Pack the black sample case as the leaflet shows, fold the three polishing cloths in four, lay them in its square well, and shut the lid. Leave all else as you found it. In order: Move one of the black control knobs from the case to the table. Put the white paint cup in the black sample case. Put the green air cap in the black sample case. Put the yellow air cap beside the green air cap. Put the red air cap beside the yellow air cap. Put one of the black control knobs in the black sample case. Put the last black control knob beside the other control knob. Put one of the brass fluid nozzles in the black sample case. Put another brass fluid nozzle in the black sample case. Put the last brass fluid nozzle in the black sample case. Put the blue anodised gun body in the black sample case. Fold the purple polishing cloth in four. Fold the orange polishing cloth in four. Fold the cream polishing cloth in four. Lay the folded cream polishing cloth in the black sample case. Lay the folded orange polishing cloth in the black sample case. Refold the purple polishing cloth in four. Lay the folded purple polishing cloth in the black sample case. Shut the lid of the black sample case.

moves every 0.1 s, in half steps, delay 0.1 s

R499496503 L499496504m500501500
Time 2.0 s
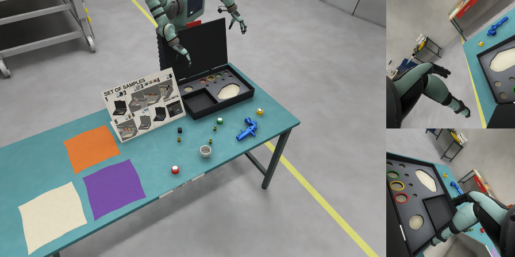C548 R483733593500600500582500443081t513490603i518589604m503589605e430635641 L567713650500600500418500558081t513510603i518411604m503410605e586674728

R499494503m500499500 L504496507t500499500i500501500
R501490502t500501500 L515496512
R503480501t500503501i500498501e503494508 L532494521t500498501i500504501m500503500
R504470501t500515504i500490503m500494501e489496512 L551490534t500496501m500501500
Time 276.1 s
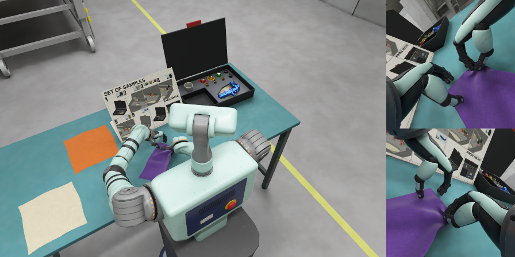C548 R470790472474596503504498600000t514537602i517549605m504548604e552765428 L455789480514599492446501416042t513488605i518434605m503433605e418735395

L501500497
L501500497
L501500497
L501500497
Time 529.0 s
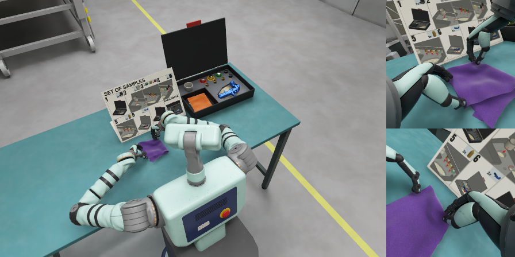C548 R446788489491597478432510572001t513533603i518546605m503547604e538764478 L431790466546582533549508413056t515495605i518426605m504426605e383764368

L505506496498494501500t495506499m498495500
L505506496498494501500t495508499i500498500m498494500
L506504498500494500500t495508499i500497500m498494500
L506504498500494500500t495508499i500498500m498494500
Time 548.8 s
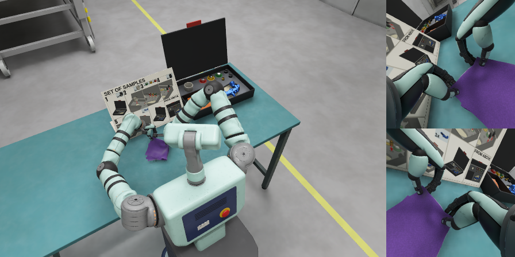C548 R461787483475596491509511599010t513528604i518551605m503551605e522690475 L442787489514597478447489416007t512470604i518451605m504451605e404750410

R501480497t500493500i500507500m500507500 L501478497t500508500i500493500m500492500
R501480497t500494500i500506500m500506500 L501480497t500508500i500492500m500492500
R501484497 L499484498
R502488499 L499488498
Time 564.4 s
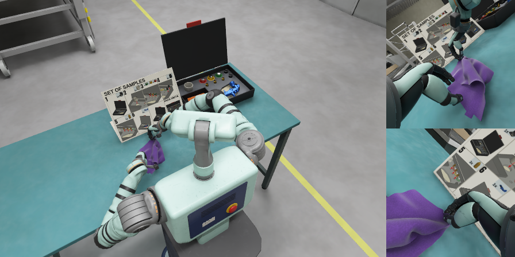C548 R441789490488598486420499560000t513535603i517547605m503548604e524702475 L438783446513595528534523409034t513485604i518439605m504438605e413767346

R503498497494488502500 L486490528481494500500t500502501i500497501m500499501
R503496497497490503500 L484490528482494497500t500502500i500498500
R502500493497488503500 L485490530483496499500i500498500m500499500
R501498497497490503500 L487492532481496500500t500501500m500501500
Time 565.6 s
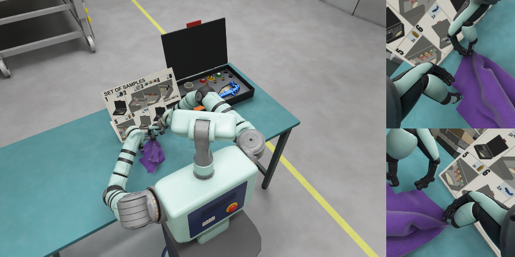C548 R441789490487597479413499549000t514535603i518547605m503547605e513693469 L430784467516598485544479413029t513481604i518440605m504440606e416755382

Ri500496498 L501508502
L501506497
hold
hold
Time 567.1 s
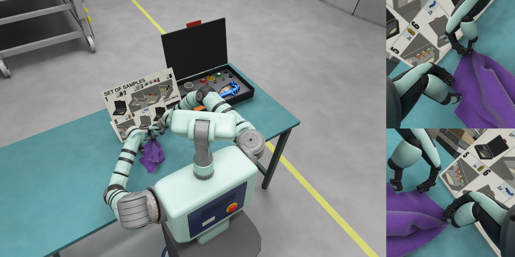C548 R441789490487597479413499549000t514535603i518547605m503547605e513693469 L429787468516597484545478413029t513482604i518440605m504440606e417755383

L494504506
L495502504
hold
hold
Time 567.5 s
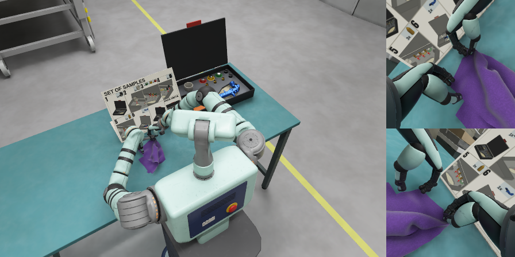C548 R441789490487597479413499549000t514535603i518547605m503547605e513693469 L428788469516597484545478413029t513482604i518440605m504440606e417754384

hold
L501498497
L502502499
L502502499
L501502497
L501502497
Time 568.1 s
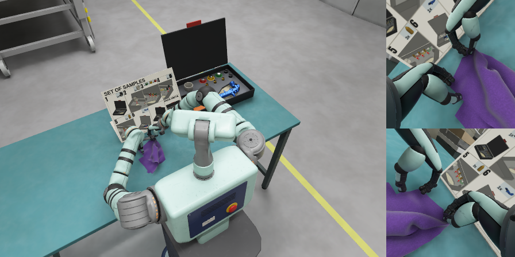C548 R441789490487597479413499549000t514535603i518547605m503547605e513693469 L428788469516597484545478413029t513482604i518440605m504440606e417754384

L501502497
hold
hold
L502498499m500499500
L505500503500506500500
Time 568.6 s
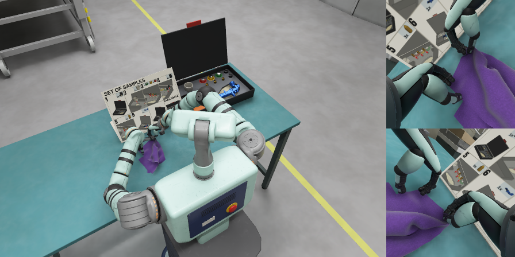C548 R441789490487597479413499549000t514535603i518547605m503547605e513693469 L428789469516597484545478413029t513482604i518440605m504440605e417755384

L508502506500514500500
L510502505500518500500m500498500
R503498497 L510502505500518500500
L508502506500518500500m500497501
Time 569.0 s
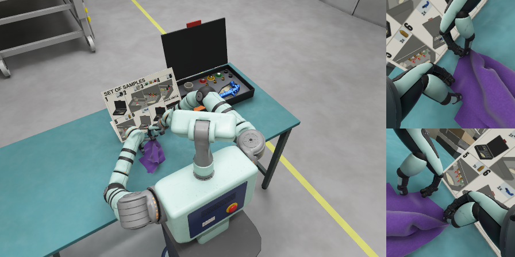C548 R441789489487597479413499549000t514535603i518547605m503547605e513693469 L429790470514597482537478410028t513482604i518441605m504441605e417754385

L509502508500520500500i500498501
L511502507500520500500i500497501m500496501
L510502505499518498500m500496502
L508502506499518498500i500496501
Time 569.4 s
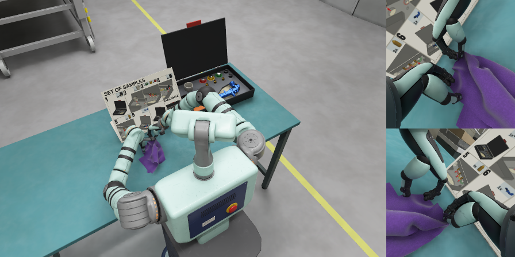C548 R441789489487597479413499549000t514535603i518547605m503547605e513693469 L431790472511598481524479405028t513482604i517442605m504441604e417752386

L508502506500516500500i501496501
L508502504500510500500i501496501m500496502
Li501496501m500496502
Li500496500m500496501
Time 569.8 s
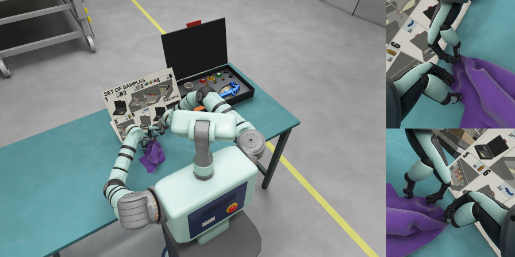C548 R441789489487597479413499549000t514535603i518547605m503547605e513693469 L432790474510598480513479403029t513482604i518440606m504440605e417751388

Li500496500m500495501
hold
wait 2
L499502496498498501500
L496502493497492499500
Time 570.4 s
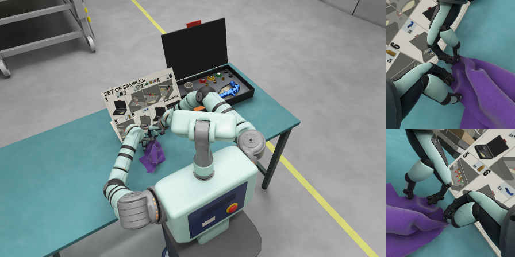C548 R441789489487597479413499549000t514535603i518547605m503547605e513693469 L433789474510598480513479403030t513482604i518439605m504439605e417751388

L492502490497486499500m499496502
L490502489500484500500i500499500m499497502
L490504489500484500500
L490502489498484501500
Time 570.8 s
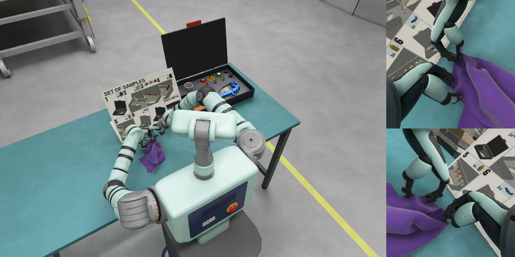C548 R442789490487597479413499549000t514535603i518547605m503547605e513693469 L431789473512598481521479405031t513482604i518437606m503438605e416752387

L490502489498484501500i500501500
L490502489498484501500i500502500m500497501
L490502489498484501500
L490502489500484500500m500498501
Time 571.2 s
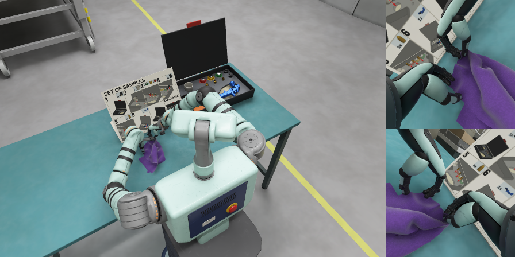C548 R441789490487597479413499549000t514535603i518547605m503547605e513693469 L430789471513598482531479407031t513482604i518438605m503439606e416753385

L492502490499488498500
L496502493497494499500
hold
hold
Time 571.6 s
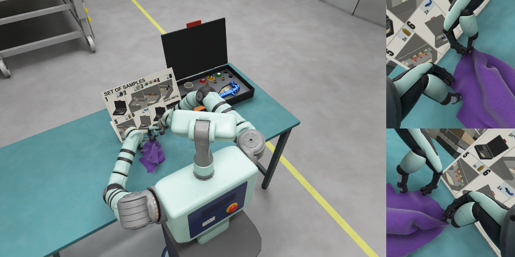C548 R441789490487597479413499549000t514535603i518547605m503547605e513693469 L428789470515597483540479411030t513482604i518439605m503439605e416754384

hold
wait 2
L501504497503498501500t500499500i500501500m500500501
L501506497510498505500t500492499i500505499m500503499
L501506496515498508500t500498500i500501500m500501500
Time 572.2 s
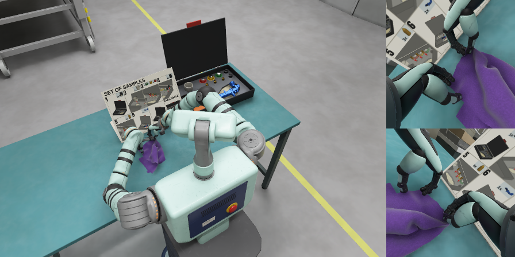C548 R441789490487597479413499549000t514535603i518547605m503547605e513693469 L428789470515598484541480411029t513482604i518439605m503440605e416754384

L501504496517498507500t501492498i500505499m500502499
L501504497517498507500t501487496i499509498m500504499
L501506497515498508500t501487496
L503504497513500506500t500493498i500505499
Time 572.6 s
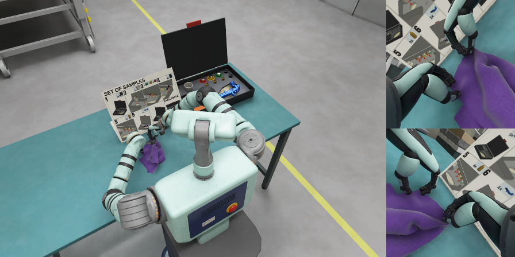C548 R441789490487597479413499549000t514535603i518547605m503547605e513693469 L428791470509600497543493410015t513473603i518446604m504444604e416757379

Lt500501501i500500501m500500501
Lt499513504i501490503m500494503
L502498499i501488503m500493504
Lt499510502i501488502m500492503
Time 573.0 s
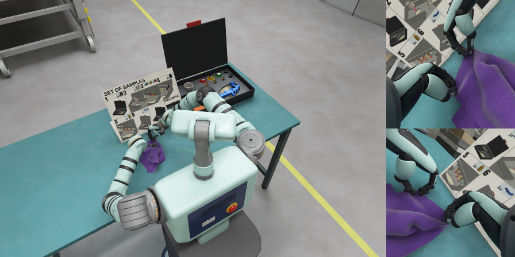C548 R441789489487597479413499549000t514535603i518547605m503547605e513693469 L428791470506600503543500410009t513469602i517449604m504447603e416759377

Li500492501
L499502498i500495500m500494502
Li500497500
Li500499500
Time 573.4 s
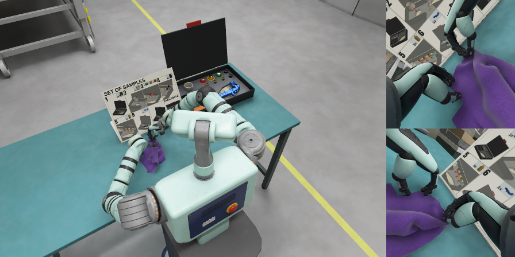C548 R441789489487597479413499549000t514535603i518547605m503547605e513693469 L428790470506600503543500410026t513479604i518439606m504442605e416759377

L499498498
L499490498i500502500
L503488503i500504499
L509492510m500501499
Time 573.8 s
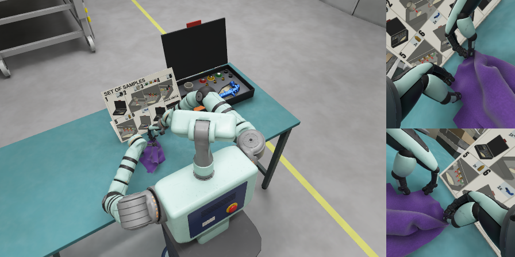C548 R441789490487597479413499549000t514535603i518547605m503547605e513693469 L428790471506600503543500410028t513479604i518439606m504438607e416759377

L511496509i500503500m500503499
L508500504m500503499
hold
hold
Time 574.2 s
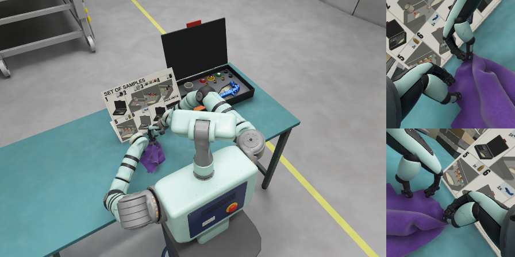C548 R441789490487597479413499549000t514535603i518547605m503547605e513693469 L430790472506600502543499410026t513479604i518442605m504441606e417758379

Lm500501500
hold
L501498497
L501500497
L501504497
L501504497
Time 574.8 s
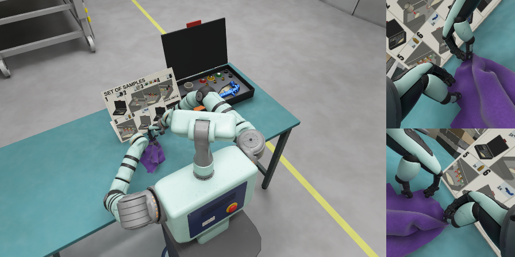C548 R441789490487597479413499549000t514535603i518547605m503547605e513693469 L430790472506600502543499410025t513479604i518442606m504442606e417758379

L501506497
hold
hold
hold
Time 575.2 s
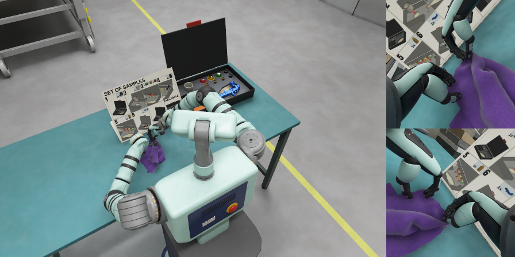C548 R442789489487597479413499549000t514535603i518547605m503547605e513693469 L430791472506600503543500410024t513479604i518443606m504443605e417758379

hold
Li500499500m499498501
Lt500498500i500501500m500501501
L503504497t501495499i500504499m500501500
L503504495t501488497i500509497m500503499
L503504495t502482495i499513497m500505499
L503502495i499510497
L504502494t501491497m500503500
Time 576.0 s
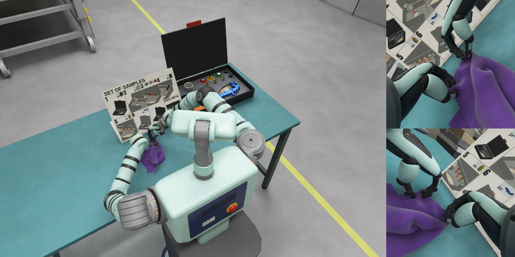C548 R441789490487597479413499549000t514535603i518547605m503547605e513693469 L430791472506600503543500410007t514469602i518451603m504447603e417759378

L504502494t500493497i500506498m500503500
L503502495t500492497
L502504493i500507498m500502500
Li500508498m500502500
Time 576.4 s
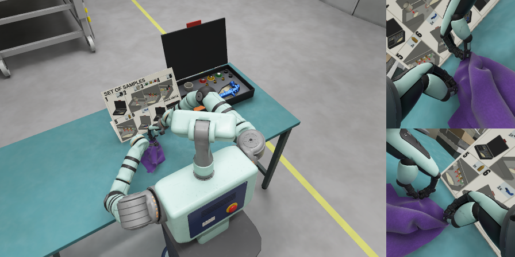C548 R441789490487597479413499549000t514535603i518547605m503547605e513693469 L430791472506600503543500410001t514465601i517453603m504451603e417759378

L503504495t501491497m500502500
L503504495i500508497m500502500
L504506492t500490496i499509497m500502500
L503506495m500503500
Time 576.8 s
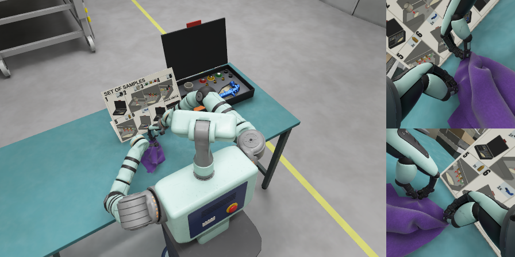C548 R441789489487597479413499549000t514535603i518547605m503547605e513693469 L430791471506600503543500410000t514465602i518453604m504452603e417759377

Lt500489496
hold
L501506496i500510497
Li500510496m500503499
Lt501488495
Li499510496
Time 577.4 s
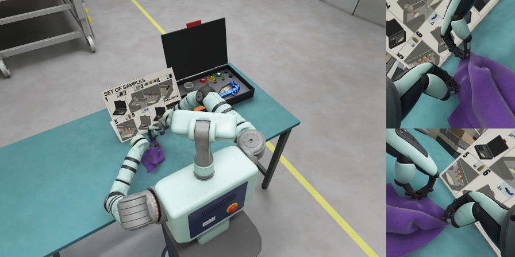C548 R441789489487597479413499549000t514535603i518547605m503547605e513693469 L430791471506600503543500410000t514466602i518454604m503454603e417759377

Lt500487495
L501504497
R501494497 L501498497
R501490497 L501490497
R503488495e503494501 L501484497i499511496
R504488494e505496503 L501480497t501487495
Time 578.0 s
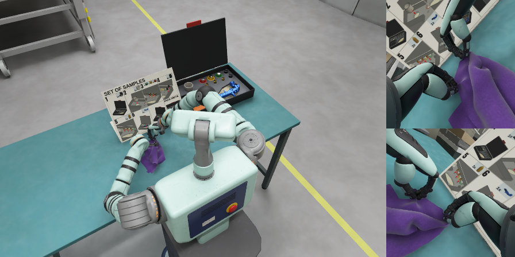C548 R441788490487597479413499549000t514535603i518547605m503547605e513692469 L430790471506600502543500410000t514465602i517453605m503455603e417759377

R504484494e499490498 L501478497
R503478497i499496499e497486497 L503476497i500512495m500503499
R503478497 L501478497
R503480495 L501480497t501486494
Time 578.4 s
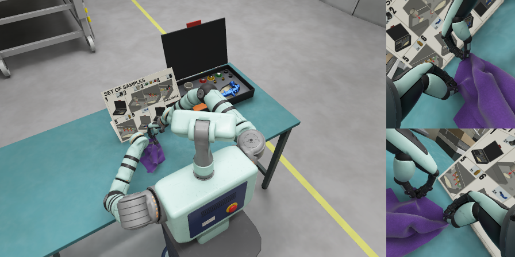C548 R441784490487597479413499549000t513535603i518547605m503547605e515690470 L431786470506600503543500410000t513465603i517453605m503455603e417759378

R503488495t500505498 L502486499
hold
hold
R503494497 L501494497
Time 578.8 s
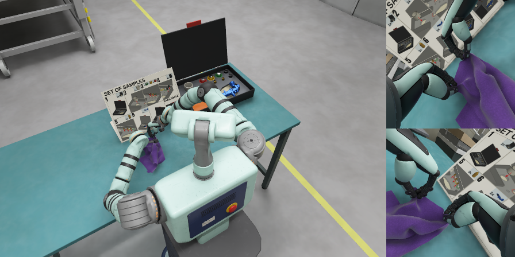C548 R441783489487597479413499549000t513535603i517547605m503547605e515687470 L431784471506600502543499410000t513465603i517453605m503456603e417758379

R507484489500502500500 L504484492
R511474482500504500500 L506474487502502499500
R515468480500506500500t500506498i500495498m501498499 L508470485501504497500
R516466478t501508498i500494498m501497499 L508468485
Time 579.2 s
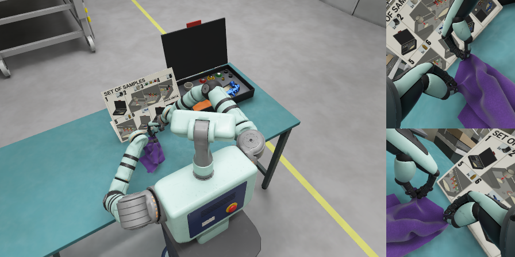C548 R442779488487597480414499551000t513535603i517547605m503547605e520687472 L431780469507600503542500409000t513465603i517453605m503456603e417758378

R514466479502504499500t501510496i500493497 L508468485499502498500
R514466479501506497500t501512495i499492496m500496498 L508468485501504497500
R514464479499506498500t500510496i499492497 L508468485
R513462477500506500500t501511496i499491497m500495498 L506466485502504499500
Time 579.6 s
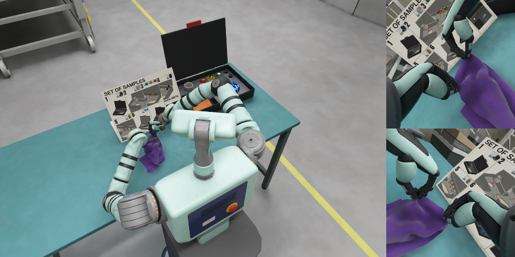C548 R445772484487597481416499554000t514535603i518547605m504547605e529685476 L433774466509600503540500408000t513465603i517453605m503456603e416758378

R516462478503506501500t500506498i500495498m500497499 L508462485503504497500
R516462478503506501500i500495498 L510462484503504497500
R516460478500506500500t500508497i500493498m500497499 L510464484
R516460478500506500500t500506498i500495498 L508462485502502499500
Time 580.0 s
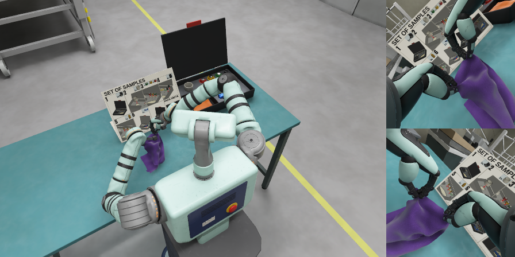C548 R448764480485597483419497558000t513535603i517547605m504547605e536681477 L434767463510599505537501407000t513465603i517453605m503456603e416758377

R516460478502508499500 L508462485503504497500
R514460479502508499500t500506498e510468492 L508462487503504497500e491490505
R515460480503506501500e510466491 L508460487504504499500
R515456482503506501500e514468491 L507458489504504499500
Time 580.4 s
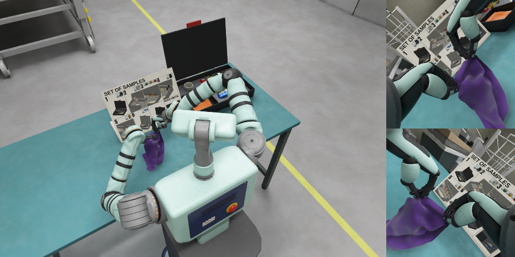C548 R452755475483598486423496563000t513535604i518547605m504547605e540675476 L436758460512599508535503406000t513465603i517453605m503456603e415757378

R513456483503508501500e515474493 L508458491504502499500
R513456483504508501500 L508456491504502499500
R513456483504508501500 L508456491504504499500
R513454483503506501500 L508456491506504500500
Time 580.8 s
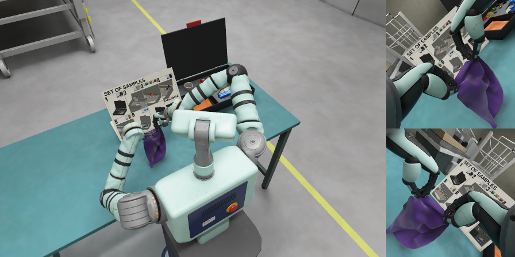C548 R454747472482598489426494567000t513535604i518547605m504547605e543668474 L438750459513599510533505406000t513465603i517453605m503456603e414754380

R511454484503506501500 L505456490506502500500
R511456484503508501500 L506456492506502498500
R509456489503506501500 L504458494
R506456492503502501500 L503456495502502499500
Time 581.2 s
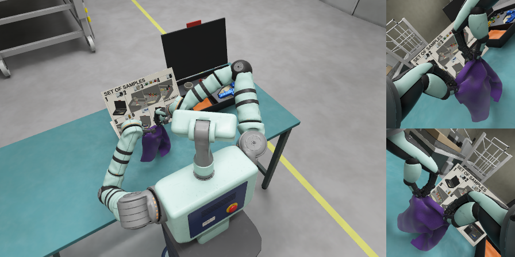C548 R457737469480598492430491571000t513535604i518547605m504547605e547662472 L439741457514598514531509405000t513465603i517453605m503456603e412751383

R504456492503502501500 L503456495502502499500
R504456492503502501500 L503456497504500501500
R504456492503502501500e509472482 L501454497504500501500e494476521
R504456494503502501500e507472483 L501456496e494474519
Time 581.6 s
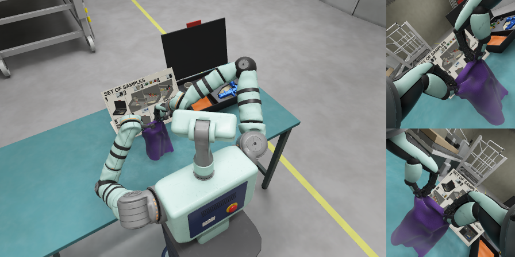C548 R458726468478597495432488572000t513535604i518547605m504547605e550656469 L439730457514598517530512405000t513465603i517453605m503456603e410745387

R503462495503502501500 L501462496502500499500e492474515
R503468495503502501500 L501466497
R503476495 L501476497502502499500
R501482496500502500500 L501482497
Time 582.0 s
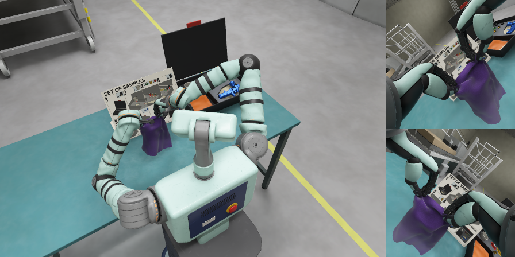C548 R458719467477597497433486573000t513535604i518546605m504547605e552651465 L439723457514597518530513405000t513465603i517453605m503456603e408740391

R501490497
hold
hold
hold
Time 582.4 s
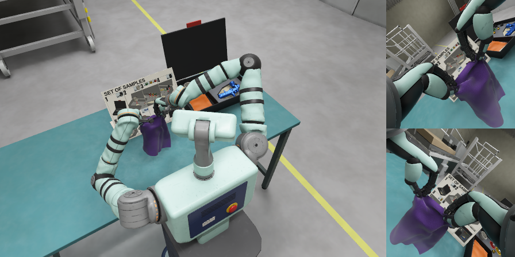C548 R458718467477597497434487574000t513535604i518546605m504547605e552650464 L439721457515597518529513405000t513465603i517453605m503456603e407738391

hold
R499498498
hold
R499496498
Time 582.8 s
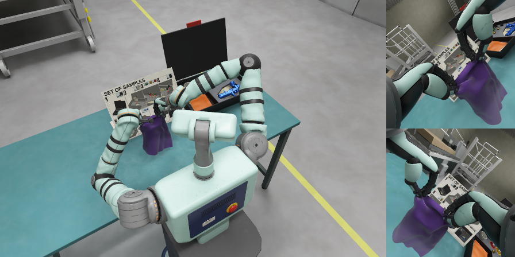C548 R458718467477597497434487574000t513535604i518546605m504547605e552650464 L439721457515597518529513405000t513465603i517453605m503456603e407738391

hold
hold
hold
hold
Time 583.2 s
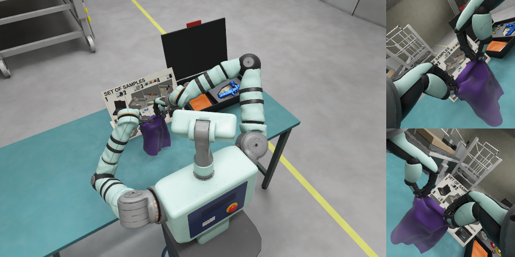C548 R458717467477597497434487574000t513535604i518546605m504547605e552650464 L439721457515597518529513405000t513465603i517453605m503456603e407738391

hold
hold
hold
hold
